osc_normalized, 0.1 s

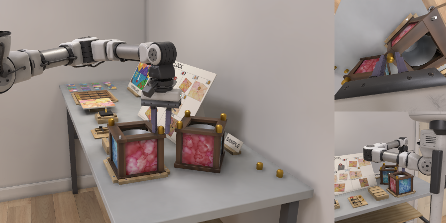R 615 -281 149, -1 0 -100, -57 82 0, 29. Base. Camera -59 -1013 504, 66 69 -29, 73 -69 1

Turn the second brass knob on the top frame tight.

[0.001, -0.002, 0.003, 0.001, 0.001, 0.341, 0.48, 0.000, 0.000, 0.000]
